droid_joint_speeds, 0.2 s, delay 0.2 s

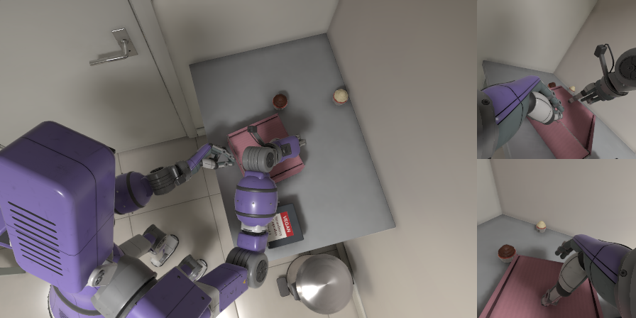R joints 49 15 -35 90 0 -80 79, 588 -111 112, 21 27 -94, 77 -63 0, 88, tips 15 -4 124, 24 99 125, 6 99 125, -10 41 66. L joints 7 12 -31 115 -20 -30 98, 435 -24 127, 46 -79 -40, -87 -48 -5, 0, tips 15 -42 124, 24 -52 125, 6 -50 125, -10 -41 61. Torso joints 499. Base. Camera 230 -224 1250, 20 16 -97, 63 -78 0

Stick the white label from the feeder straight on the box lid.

[0.01, 0.06, 0.05, 0.23, 0.05, -0.20, -0.06, 0.22, -0.001, 0.048, 0.000, 0.000, -0.051, 0.000, 0.000, -0.039, 0.001, 0.000, 0.000, 0.000, 0.28, 0.41, -0.15, 0.06, 0.42, -0.12, -0.09, 1.00, 0.000, 0.000, 0.000, 0.000, 0.000, 0.000, 0.000, 0.000, 0.000, 0.000, 0.000, 0.000, 0.000, 0.000, 0.000, 0.00]
